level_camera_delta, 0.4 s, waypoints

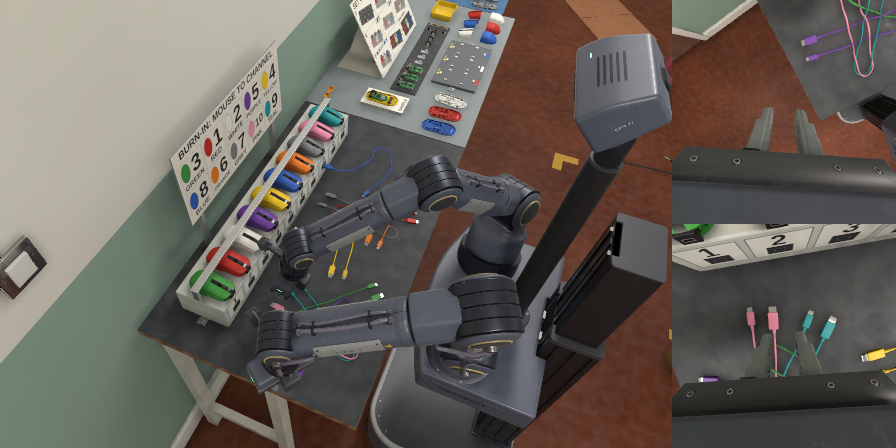R -103 1104 642, -20 98 10, 45 0 89, 26. L -84 953 357, -5 100 7, 85 0 53, 26. Base. Camera 1187, 2 79 61, 100 -2 0

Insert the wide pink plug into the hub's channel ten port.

R495513484500500500500 L500500501500499500500 B500500500
